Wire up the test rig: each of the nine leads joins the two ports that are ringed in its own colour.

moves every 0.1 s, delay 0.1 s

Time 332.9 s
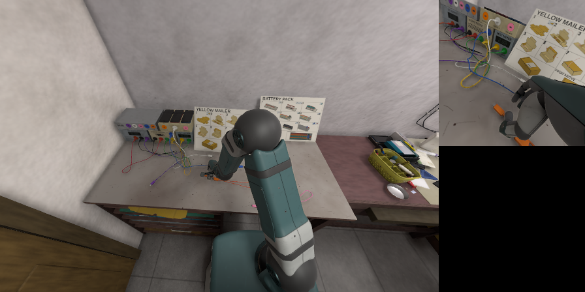C548 R485686364466594499497500600013t517527606i517567608m506543574e520556307

R492516499
R497514499t500504500i500495500
R499510499
R499506500t501504500i501495500
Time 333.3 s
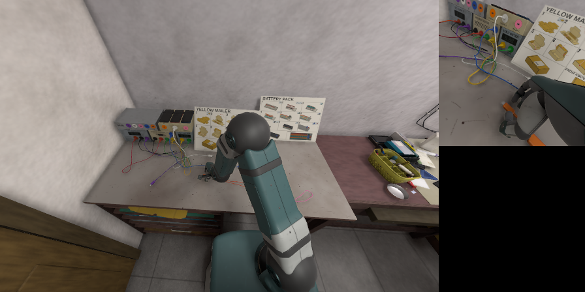C548 R480692363466594498494500600012t517528606i517566608m506543574e517560311

Ri501495500
Ri500495500
R499501500t500502500i500495500
Rt500503500i501495500
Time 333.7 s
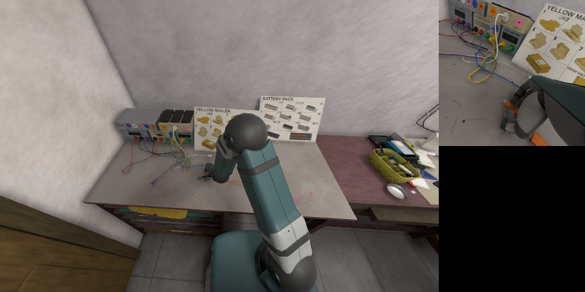C548 R480693363466594498494500600005t518531606i518560608m506543574e516561312

Rt500499500i500499499
Rt500502499i500498498m500500499
Rt501504498i501496497m500500497
Rt500505498
